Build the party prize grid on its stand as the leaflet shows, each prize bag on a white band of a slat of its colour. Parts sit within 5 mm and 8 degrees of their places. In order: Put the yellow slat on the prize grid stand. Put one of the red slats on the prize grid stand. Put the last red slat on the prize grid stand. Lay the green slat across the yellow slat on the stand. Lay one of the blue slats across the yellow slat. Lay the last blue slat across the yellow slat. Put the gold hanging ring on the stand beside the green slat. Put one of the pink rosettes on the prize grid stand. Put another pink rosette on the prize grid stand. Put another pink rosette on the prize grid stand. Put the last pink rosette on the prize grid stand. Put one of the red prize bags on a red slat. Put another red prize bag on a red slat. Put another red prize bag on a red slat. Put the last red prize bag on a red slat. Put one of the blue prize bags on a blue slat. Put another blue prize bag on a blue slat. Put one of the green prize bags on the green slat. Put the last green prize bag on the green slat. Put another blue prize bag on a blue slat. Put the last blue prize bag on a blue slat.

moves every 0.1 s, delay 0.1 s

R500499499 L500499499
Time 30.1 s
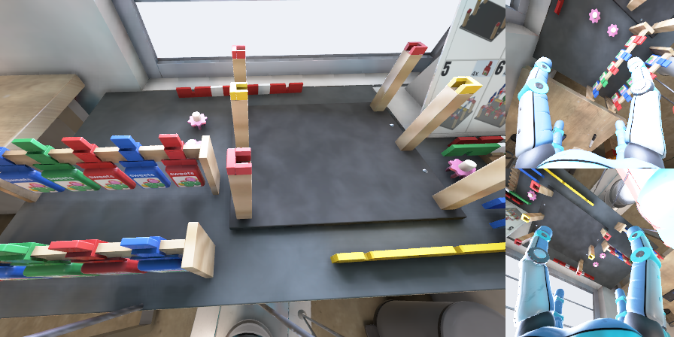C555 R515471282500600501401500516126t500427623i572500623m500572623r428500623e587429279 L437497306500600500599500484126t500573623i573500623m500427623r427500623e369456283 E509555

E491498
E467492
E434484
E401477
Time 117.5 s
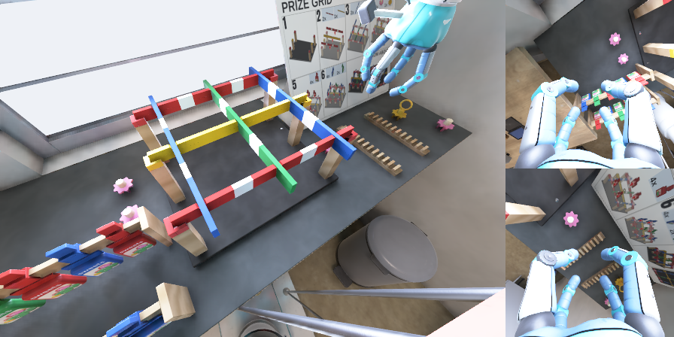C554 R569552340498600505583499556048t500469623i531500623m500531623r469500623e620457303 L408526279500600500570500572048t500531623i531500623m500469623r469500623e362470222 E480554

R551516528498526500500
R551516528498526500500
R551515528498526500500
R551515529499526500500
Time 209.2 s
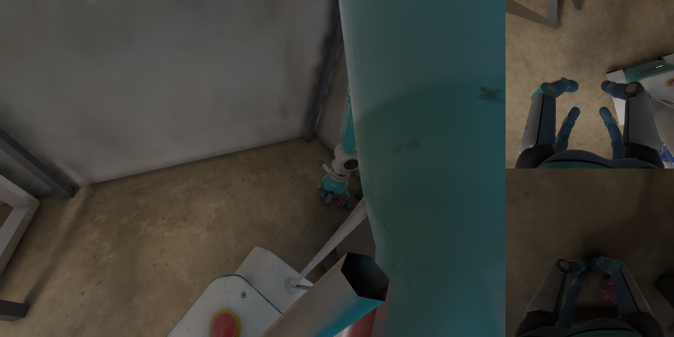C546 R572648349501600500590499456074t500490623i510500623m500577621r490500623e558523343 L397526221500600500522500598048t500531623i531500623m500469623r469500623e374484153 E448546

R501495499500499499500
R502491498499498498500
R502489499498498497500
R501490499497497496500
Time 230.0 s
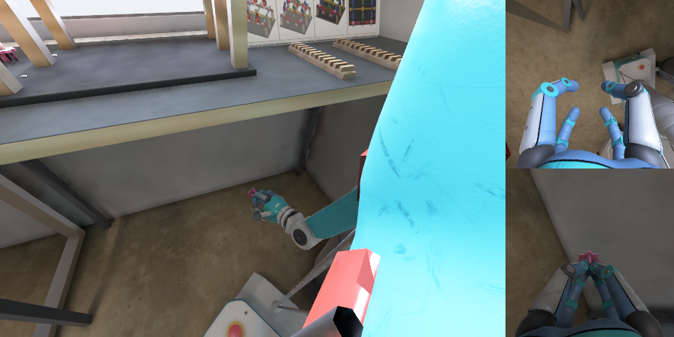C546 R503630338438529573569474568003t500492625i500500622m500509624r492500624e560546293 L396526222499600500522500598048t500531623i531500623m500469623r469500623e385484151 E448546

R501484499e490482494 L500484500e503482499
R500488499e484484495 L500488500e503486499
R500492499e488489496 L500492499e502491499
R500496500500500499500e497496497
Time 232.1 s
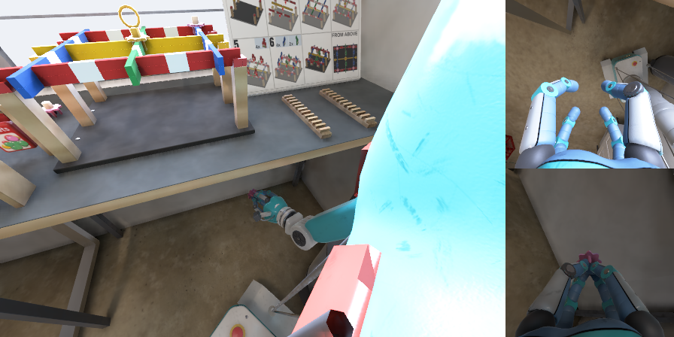C546 R503632339438529573569474568003t500492625i500500622m500509624r492500624e558548286 L396527222499600500522500597048t500531623i531500623m500469623r469500623e387484151 E448546

R500477499e500479498 L500477500e501478499
R500478500e497479499 L500479499e501479499
R500478500e497479499 L501479499e501479499
R500477500e499479499 L501478500e501479500
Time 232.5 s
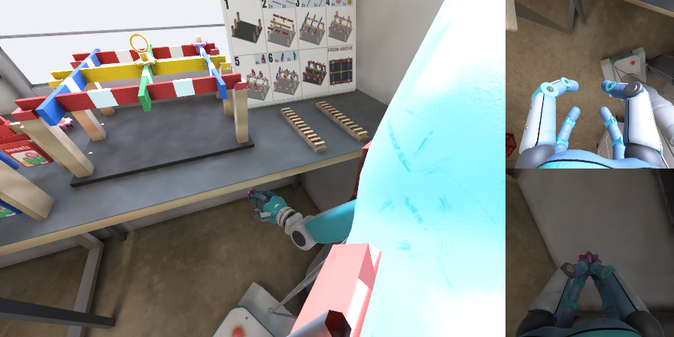C546 R502632339438529573569474568003t500492625i500500622m500509624r492500624e557548286 L395527222499600500522500598048t500531623i531500623m500469623r469500623e387484151 E448546

R501478500e499479499 L500477500e501479500
R501478500e499480499 L500478500e501479500
R500479500e498480499 L501479500e501480500
R500480499e496480500 L501480500e501481500
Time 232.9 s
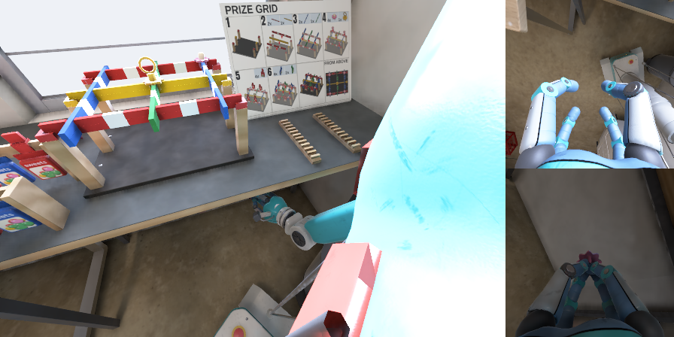C546 R502632339438529573569474568003t500492625i500500622m500509624r492500624e557549285 L395528222499600500522500598048t500531623i531500623m500469623r469500623e387484151 E448546

R500478499e500480498 L500479500e501480499
R500478500e498480499 L500480499e501479499
R501478500e498480499 L501479499e501479499
R501479500e495479500 L501480500e501480500
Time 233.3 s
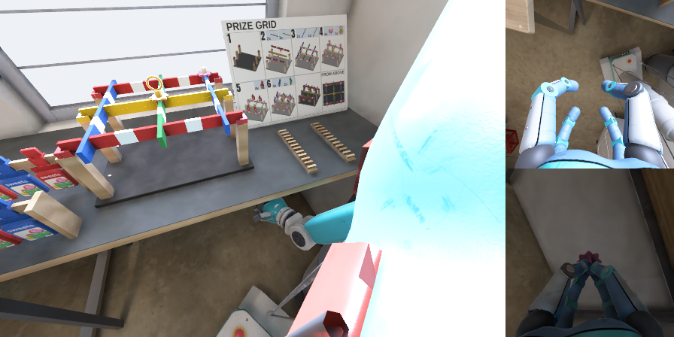C546 R502633339438529573569474568003t500492625i500500622m500509624r492500624e557549285 L395528222499600500522500598048t500531623i531500623m500469623r469500623e387484151 E448546

R501484500e482478505 L500483500e501482500
R500489500e477483507 L500488500e501486499
R500493500e487491503
Re498498500
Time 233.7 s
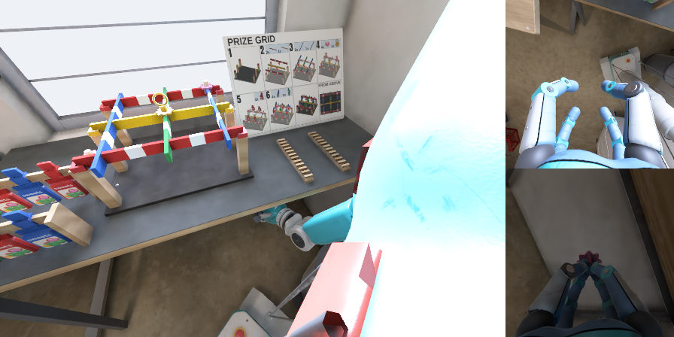C546 R502634339438529573568474568003t500492625i500500622m500509624r492500624e550548287 L395529222499600500522500598048t500531623i531500623m500469623r469500623e388484151 E448546

L501498499
hold
hold
hold
R501498499
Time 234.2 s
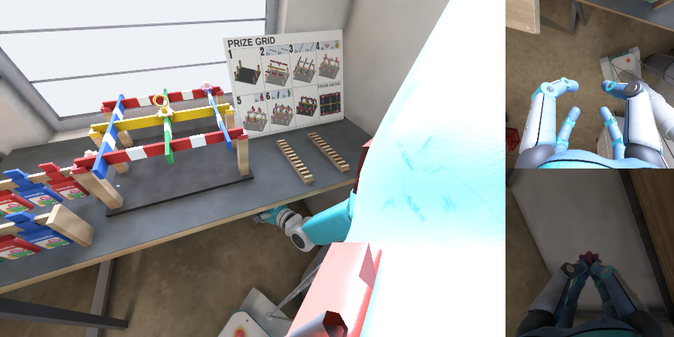C546 R503634338438529573568475568003t500492625i500500622m500509624r492500624e550548286 L395530222500600500522500598048t500531623i531500623m500469623r469500623e388484151 E448546

R503498498
R506497497501500499500
R511496495502500499500
R518495491503500499500
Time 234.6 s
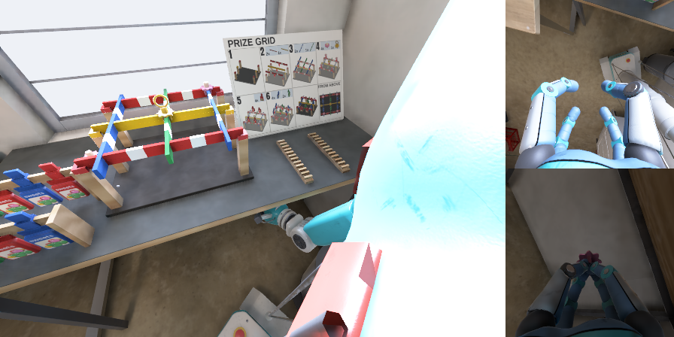C546 R504634338438529573568474568003t500492625i500500622m500509624r492500624e553549285 L395530222500600500522500598048t500531623i531500623m500469623r469500623e388484150 E448546

R525493486505500498500e530499488
R533490480506499498500e539497485
R541486473507499497500e546494480
R547482466508500497500e549490475
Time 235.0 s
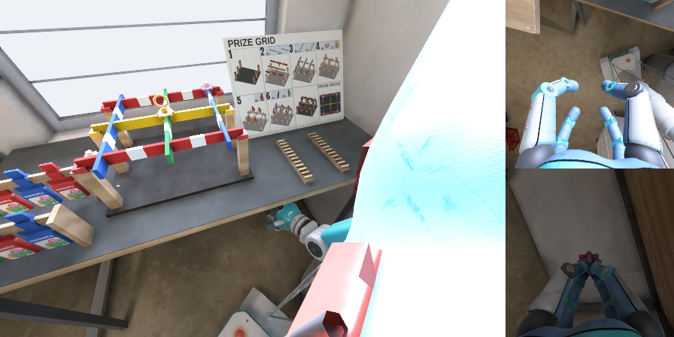C546 R514632332439526575567468566003t500492625i500500622m500509624r492500624e566548279 L395530222500600500522500598048t500531623i531500623m500469623r469500623e388484150 E448546

R551477460510500496500e549485473
R553472455510501496500e548481472
R554468451510503496500t500519488i484500488m500479486r521500486e545477472
R552465450510504496500t500521487i481500486m500477484r523500484e540475472
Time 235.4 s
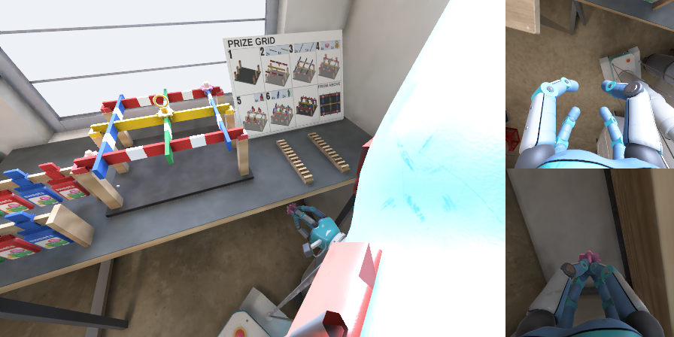C546 R536622315441520578565455561003t500492625i500500622m500509624r492500624e588542268 L395530222499600500522500598048t500531623i531500623m500469623r469500623e388484151 E448546

R549463451510505496500t500522486i479500484m500474482r525500482e535473473
R545462454509506496500t500522485e530473475
R539463459508507496500r526500482e525475478
R533466466507506497500e519478482
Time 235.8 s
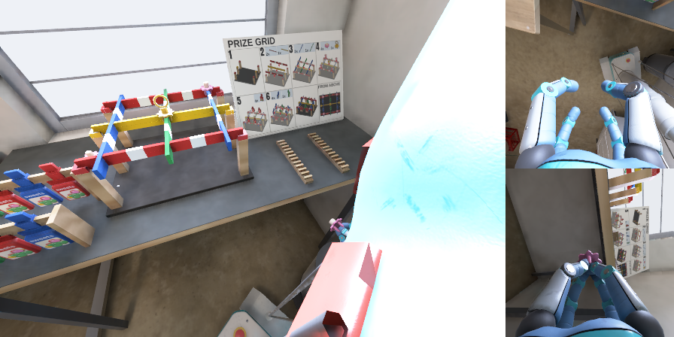C546 R557607294448512585566443549002t500493625i500500621m500508624r492500624e604530256 L395530222499600500522500598048t500531623i531500623m500469623r469500623e388484151 E448546

R525473474506505498500e513483486
R517481482504504498500t500519489i483500488m500478486r522500486e508489490
R508489491t500517490i486500490m500481488r519500488e504494495
R503495497501501500500e501498499
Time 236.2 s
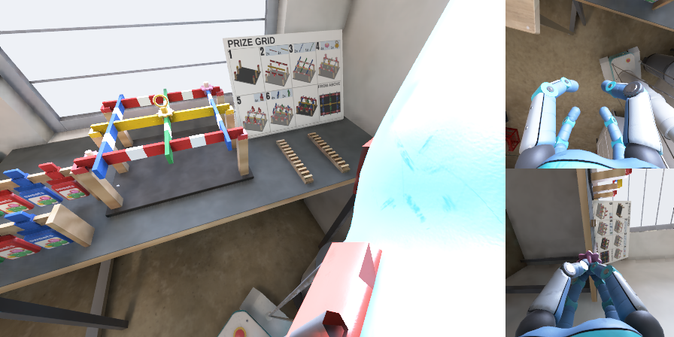C546 R569595282456507589567437538002t500493625i500500621m500508624r492500624e611522249 L395530222499600500522500598048t500531623i531500623m500469623r469500623e388484151 E448546

hold
hold
hold
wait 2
R498499501
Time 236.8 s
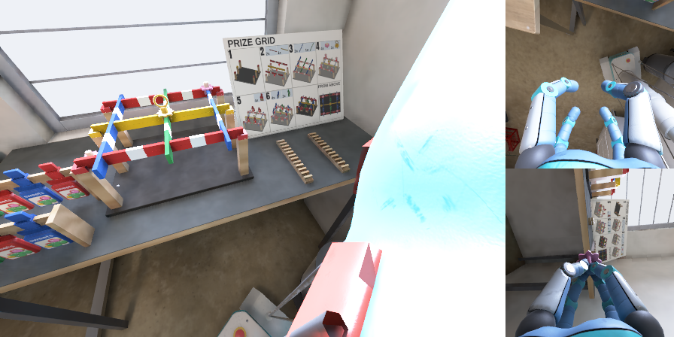C546 R569594282456506590568437537003t500492625i500500622m500508624r491500624e611521249 L395530222499600500522500598048t500531623i531500623m500469623r469500623e388484151 E448546

R496498503500498500500
R493496507501497499500
R490495510501496498500
R486493512501494498500
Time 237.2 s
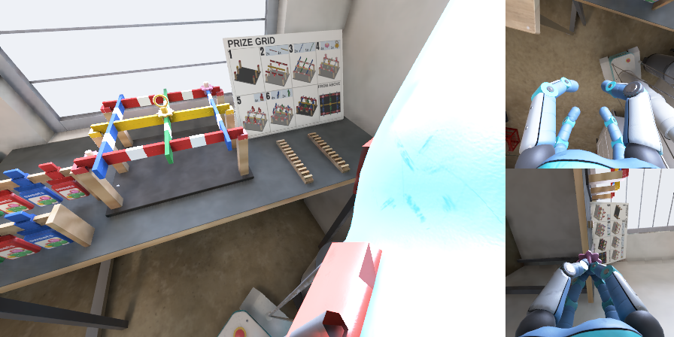C546 R567593284454506588566436539003t500492625i500500622m500508624r491500624e612521250 L395530222499600500522500598048t500531623i531500623m500469623r469500623e388484151 E448546

R482491514502492498500
R479489517503491497500e508497520
R475486520504489496500e510496524
R471483521505487496500e511494527
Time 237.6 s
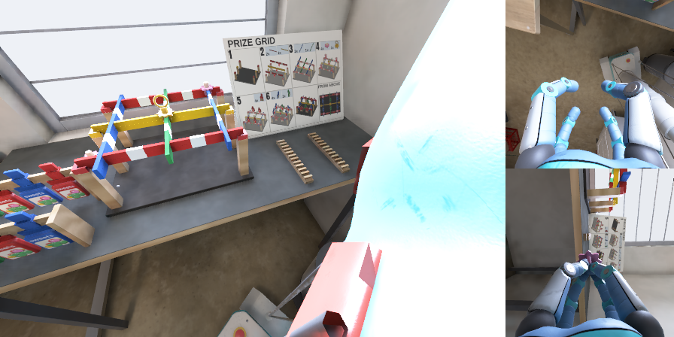C546 R559589290444505582558432544003t500492625i500500622m500508624r491500624e615520256 L395530222499600500522500598048t500531623i531500623m500469623r469500623e388484151 E448546

R468478522506484495500e511492532
R465474522507482495500e511489537
R463470522509480495500e510487542
R463467520510478495500e508485547
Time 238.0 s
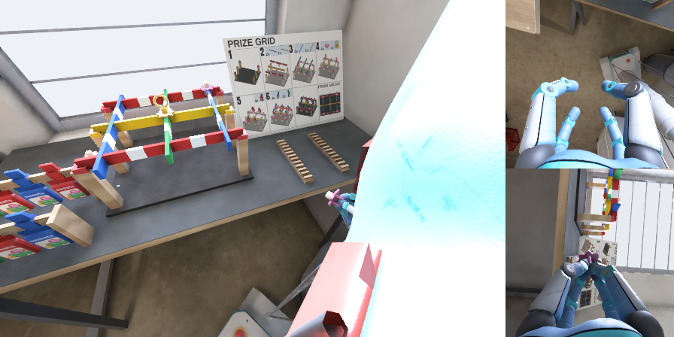C546 R544580300426502567541423549003t500492625i500500621m500508624r491500624e620516269 L395530222499600500522500598048t500531623i531500623m500469623r469500623e388484151 E448546

R465465517511476495500e505482550
R468464513512476496500e502479552
R471464510513476498500t500518489i485500489e497478554
R473463508514475499500t500519488i483500488m500479486r521500486e492475555
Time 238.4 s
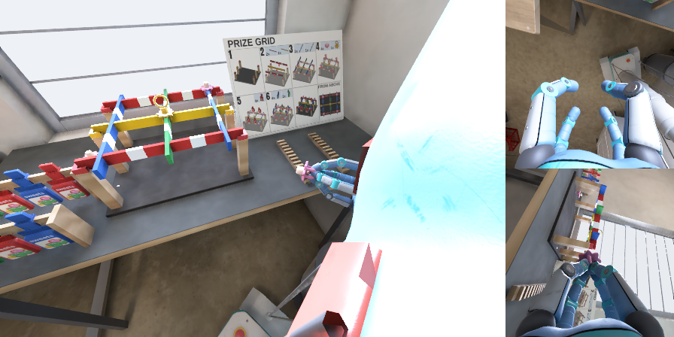C546 R529565306407499537519413545002t500492625i500500621m500508624r492500624e622508291 L395530222499600500522500598048t500531623i531500623m500469623r469500623e388484151 E448546

R476463506515474500500t500521487i481500486m500477484r523500484e488472554
R479463503515473501500t500522486i480500484m500475482r525500482e483469553
R482461500516472503500i479500484e478467551
R485460498517470506500e474465548
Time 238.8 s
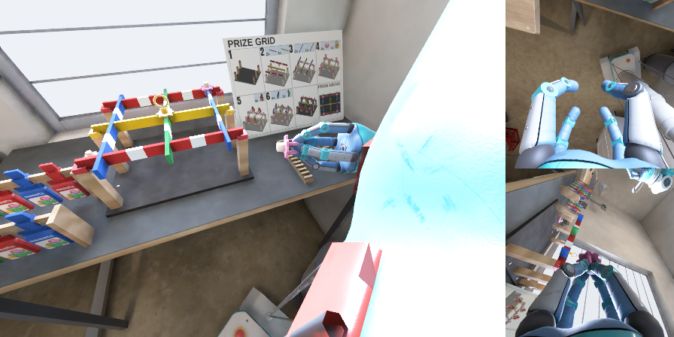C546 R519549308400495497504404528002t500493625i500500621m500508624r492500624e618496314 L395530222499600500522500598048t500531623i531500623m500469623r469500623e388484151 E448546

R488462497516471508500e474467540
R491464496514473508500e476470531
R494466494513474509500e478476524
R497468493512475511500e481480519
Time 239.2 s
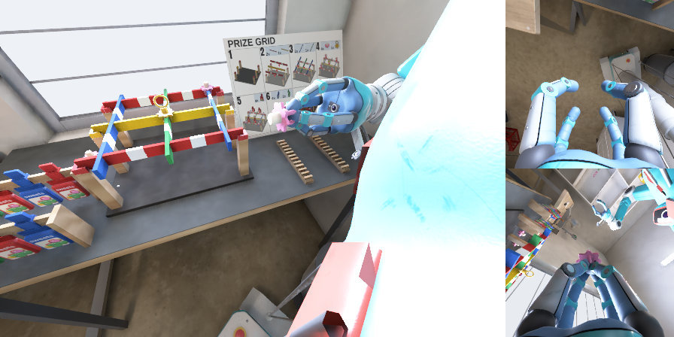C546 R514533305411490455507401507002t500493625i500500621m500508624r492500624e607482332 L395530222499600500522500598048t500531623i531500623m500469623r469500623e388484150 E448546

R500469492511475512500e482486515
R502471492510476513500e483489513
R505472491509477513500e485490511
R507472491508478514500e488490509
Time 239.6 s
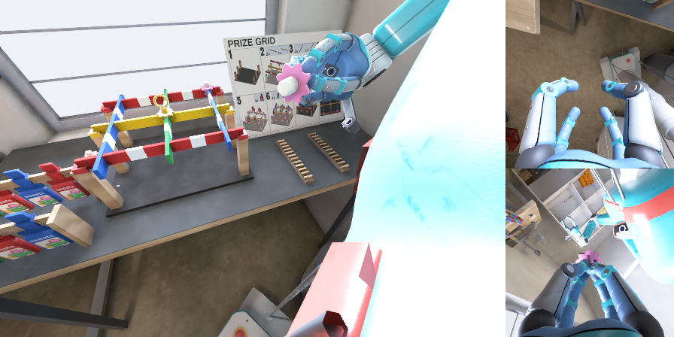C546 R515521301436487424524403497002t500493625i500500621m500508623r493500623e599474339 L395530222499600500522500598048t500531623i531500623m500469623r469500623e388484150 E448546

R509473490506480514500e489494507
R511474490504481514500e490494507
R513476491503482513500e490494506
R515478491503484513500e492492504
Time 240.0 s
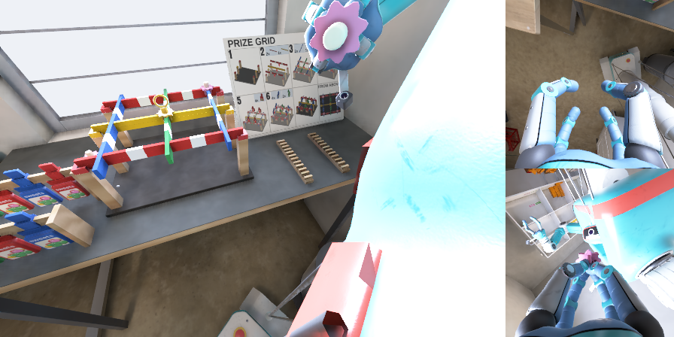C546 R520510297465484408544410499002t500493625i500500621m500508623r493500623e594471342 L395530222499600500522500598048t500531623i531500623m500469623r469500623e388484151 E448546

R515481491502486512500e495492503
R514484493501489510500e495494502
R513487495500491508500e496493502
R511491495500493506500
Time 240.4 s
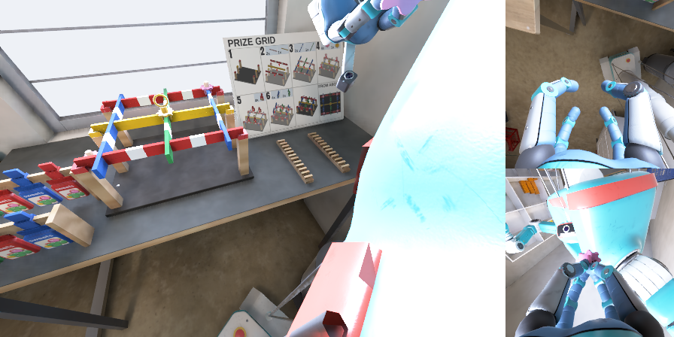C546 R526502294486483402558419506002t500493625i500500621m500508623r493500623e592467344 L395530222499600500522500598048t500531623i531500623m500469623r469500623e388484151 E448546

R508494496500496504500
R504496498500498502500
hold
hold
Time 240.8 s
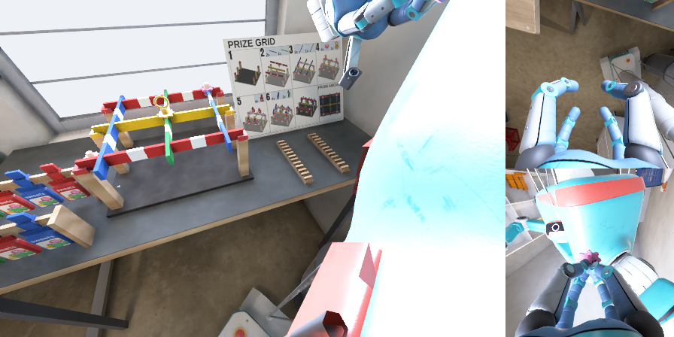C546 R529501293493482402561422510002t500493625i500500621m500508623r493500623e591466344 L395530222500600500522500598048t500531623i531500623m500469623r469500623e388485151 E448546

L501498500m500501500r501500500
R501498499499500500500 L503494503501500499500t500498499i496500499m500504499r504500499
R501497500498500500500 L506489507t500491497i487500496m500514496r514500496
R501496500497500500500 L509484511502501499500t500497500i496500499m500504499r504500499
R500495500496500500500 L511480514503501499500t500491498i488500496m500513496r513500496
